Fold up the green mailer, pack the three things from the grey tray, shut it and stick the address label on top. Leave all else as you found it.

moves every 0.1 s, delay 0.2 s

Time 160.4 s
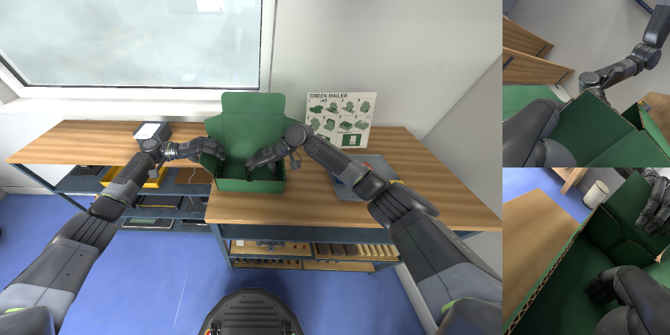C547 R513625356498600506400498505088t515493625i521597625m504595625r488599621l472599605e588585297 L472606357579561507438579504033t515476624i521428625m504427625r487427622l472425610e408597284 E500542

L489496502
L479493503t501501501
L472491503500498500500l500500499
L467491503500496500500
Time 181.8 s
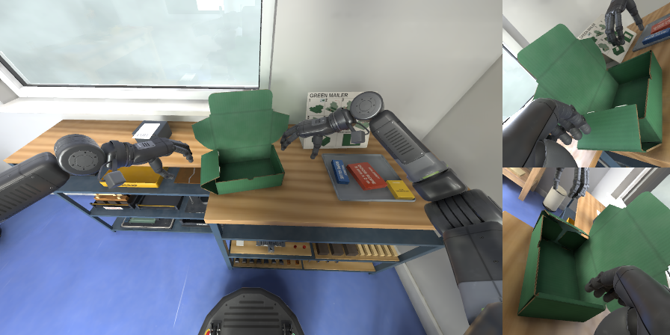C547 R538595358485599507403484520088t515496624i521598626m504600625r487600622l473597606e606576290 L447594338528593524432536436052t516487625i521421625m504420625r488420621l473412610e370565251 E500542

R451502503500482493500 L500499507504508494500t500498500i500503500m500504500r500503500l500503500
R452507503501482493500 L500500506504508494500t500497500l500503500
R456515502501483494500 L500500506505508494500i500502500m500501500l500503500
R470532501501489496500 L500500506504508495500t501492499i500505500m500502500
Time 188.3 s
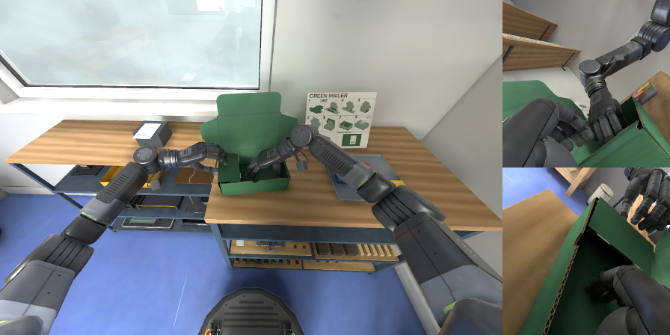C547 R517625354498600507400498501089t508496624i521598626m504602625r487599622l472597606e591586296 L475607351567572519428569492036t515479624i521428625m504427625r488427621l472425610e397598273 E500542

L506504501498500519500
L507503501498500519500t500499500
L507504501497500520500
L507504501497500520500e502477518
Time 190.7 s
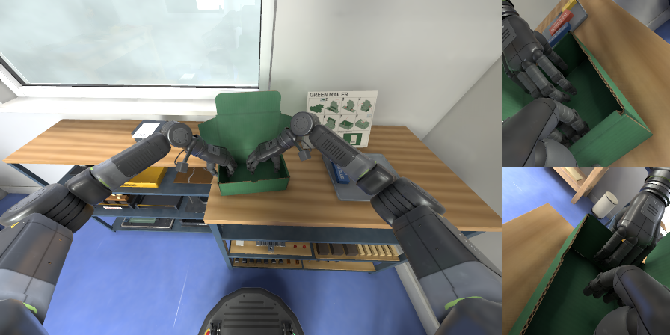C548 R514612353498600506400498493077t515504626i521594627m504599626r487599622l472598606e588580298 L475620351499599511401500488024t515471623i521432625m504432624r488434621l472433610e400578288 E500542

R498465489501507508500t500497499m500499499 L499504499t500494499i500504499m500502500l500502500
R499475486502511509500 Lt501494499i500505499m500503500r500501500
R500483485502513510500 Lt501494499
R499485485502513509500 Lt501493498i500505499m500503499r500501500l500502500
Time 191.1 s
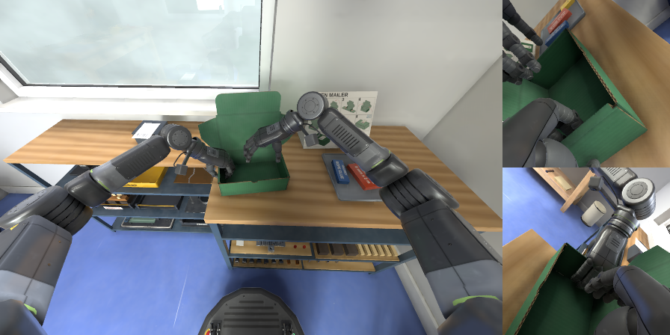C547 R513597350489599509401489501088t515495625i521598626m504598625r487599622l472598606e594577297 L475621351499599510401500488016t516466622i521436624m504434624r488435621l472435610e400579288 E500542

R500491491501508506500 Lt501491497i500505499m500503499r500501500
R500496496 Li500506499m500503499r500502500l500502500
R500500499 Lt500492498i500506499m500503500
R499500499500500500500 Lt500493498i499507499m500503500l501502500
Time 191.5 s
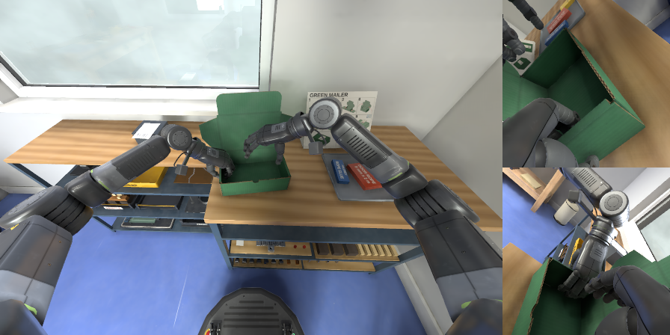C547 R512593346481597512403480513088t515495624i521598626m504598625r487599622l472598606e599579293 L475621351499599510401500488008t516461621i521439624m504438624r488437621l472437610e400579288 E500542

Lt501491497i499508498m500504499r500502499
Lt501490497i499509498m500504499l500503500
Lt501488496i500509497m500505499
L499499499t501486495i500510497m500505499
L498499498t502485494i500511496m500506498l500502500
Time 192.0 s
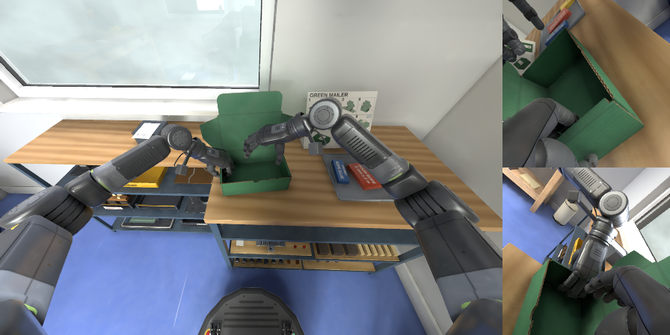C547 R512593346481597512403480513088t515495624i521598626m504598625r487599622l472598606e599579293 L475621351499599510401500488005t516460621i521441624m504440624r488439621l472440610e400579288 E500542

Lt502483494i499512496m500507498r500501500
Lt502482492i499513495l501502499
L500499499t502481492i499514495m500508497l501503499
Lt502479490i500515494r500501500
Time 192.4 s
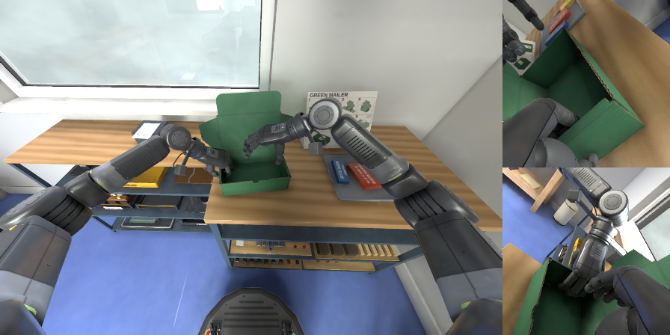C547 R512593346481597512403480513088t515495624i521598626m504598625r487599622l472598606e599579293 L474621350499599510401500488004t516460622i520441625m504441625r488439621l472441610e400579288 E500542

hold
Rt504502501i501502499m500501500 Lt503477489i499516494m501509496r500502500l500501500
Rt530520501i501511496m500508500r500502500 Lt503476488i499517493
Rt554547489i503525489m500524497r499514497l498504498
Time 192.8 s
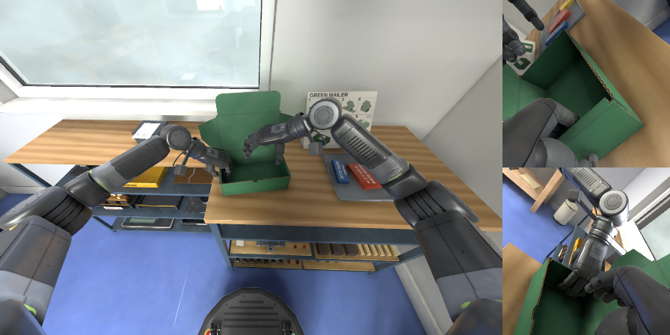C547 R512593346481597512403480513088t517496625i521599625m504599625r487599622l472598606e599579293 L474621350499599510401500488004t516460622i521441625m504441625r488440621l472442609e400579288 E500542

Rt554573469i504534481m500541488r497524492l494512493
Rt522583454i505531478m500543480r496534484l491519487
Rt490566459i503519484m500526484r497527484l490522481
Rt478538476m500511491
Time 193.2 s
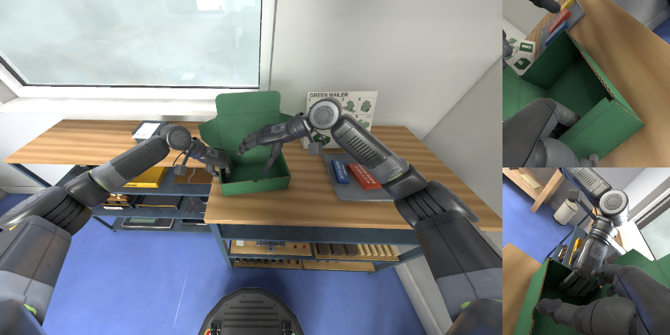C547 R512593346481598512403480513055t579565598i525633608m504639615r485624614l467607600e599579293 L474621351499599510401500488004t516460622i523442625m504441625r488441621l472442609e400579288 E500542

Rt490511494i500502498m500504496r499509492l497505495
Rt496496504i494482515m500486510r499498501l498502497 Lt502475488i497517493m501510496r500502499l500502500
Rt494480512i491449528m499438519r501459518l501483511
Rt483467512i491421524m501402492r505413503l509442512
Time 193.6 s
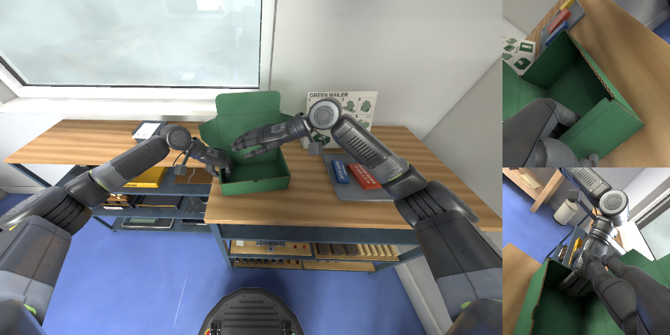C547 R512593346481597512403480513028t560600578i525638603m504648607r483641602l461620589e599579293 L474621350499599510401500488004t516460622i522442625m504441625r488441621l472442610e400579288 E500542

Rt471457502i496430511m502414457r507409467l516422485
Rt470461493i500454498m502455451r505444449l513440462
Rt480475494m501489472r503482461l510476459
Rt490489496r501498485
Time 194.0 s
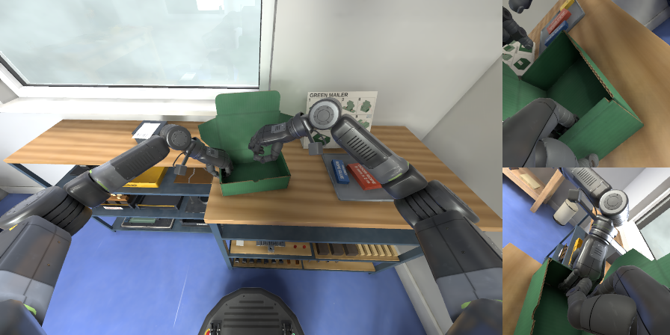C547 R512593346481597512403480513000t533557585i517556627m505545582r489542582l474542581e599579293 L474621350499599510401500489003t516460622i520442625m505442625r488441621l472442610e400579288 E500542

Rt497497499m500500498r500499495
R497500497501503502500t497498498i500498500
R490502494502509506500
R485503490502513510500r500500499
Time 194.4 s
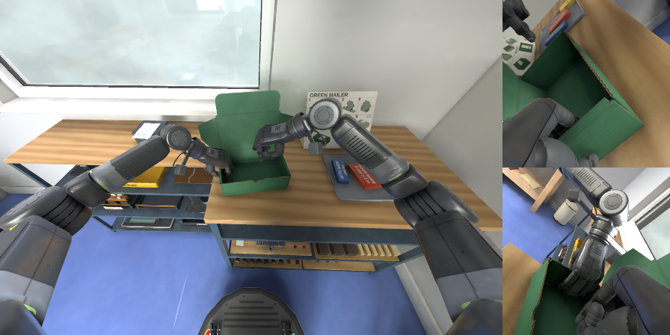C547 R511593346481597513403479514000t523546582i517549625m506544575r490540567l477539560e599580293 L474621350499599510401500489003t516460622i520442625m505442625r488441621l472442610e400579288 E500542

R483503488503515512500 Lt502476488m500510495r500501500l500502499
R482503489503516512500
R481504489503516512500
R481504488503516512500
